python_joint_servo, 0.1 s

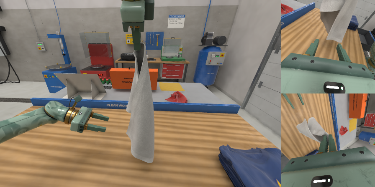R joints 154 3 -111 61 -99 107 -64, 548 -36 1356, 55 -9 -83, 82 -13 56, 6. L joints 90 42 -90 72 -44 70 -106, 581 113 1027, -1 -93 -36, -100 2 -1, 60. Torso joints 303. Base. Head -6 26. Camera 172 -9 1370, 90 -9 -43, -10 -100 0
right.servo_j([2.682, 0.050, -1.935, 1.061, -1.732, 1.875, -1.116])
right.gripper.move(0.006)
left.servo_j([1.573, 0.729, -1.579, 1.260, -0.760, 1.215, -1.853])
left.gripper.move(0.060)
torso.move(0.303)
base.move(0.000, 0.000, 0.000)
head.move(-0.099, 0.449)

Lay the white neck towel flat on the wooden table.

right.gripper.move(0.007)
left.servo_j([1.546, 0.594, -1.591, 1.072, -0.799, 1.365, -2.004])
left.gripper.move(0.056)
